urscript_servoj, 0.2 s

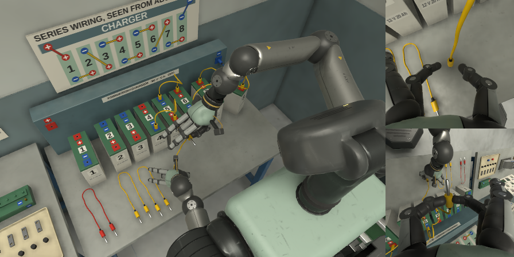R joints 99 29 -81 118 -68 12 95, 430 53 1159, 0 49 -87, -1 87 49, 9, tips 0 -16 128, 23 82 144, 0 11 130, -23 82 144. L joints -17 -7 -15 112 12 -57 59, 493 82 815, 60 -17 -78, -42 -90 -12, 34, tips 0 26 144, 23 -102 129, 0 -25 146, -23 -103 129. Torso joints 811. Base. Camera 10 307 1918, 48 -31 -82, -51 -86 2
servoj([1.7269, 0.5086, -1.4063, 2.0678, -1.1898, 0.2057, 1.6646]) # right
rq_move(237) # right
set_thumb([0.000, -0.016, 0.128]) # right
set_index([0.023, 0.082, 0.144]) # right
set_middle([0.000, 0.011, 0.130]) # right
set_ring([-0.023, 0.082, 0.144]) # right
servoj([-0.2980, -0.1247, -0.2642, 1.9499, 0.2061, -1.0008, 1.0382]) # left
rq_move(187) # left
set_thumb([0.000, 0.026, 0.144]) # left
set_index([0.023, -0.102, 0.129]) # left
set_middle([0.000, -0.025, 0.146]) # left
set_ring([-0.023, -0.103, 0.129]) # left
set_torso([0.811])
set_base([0.000, 0.000, 0.0000])

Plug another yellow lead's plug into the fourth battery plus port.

rq_move(255) # right
set_thumb([0.000, -0.007, 0.124]) # right
set_middle([0.000, -0.003, 0.122]) # right
servoj([-0.3223, -0.1407, -0.2215, 1.9262, 0.1114, -0.9086, 1.0696]) # left
rq_move(186) # left
set_thumb([0.000, 0.027, 0.144]) # left
set_base([0.000, 0.000, 0.0003])
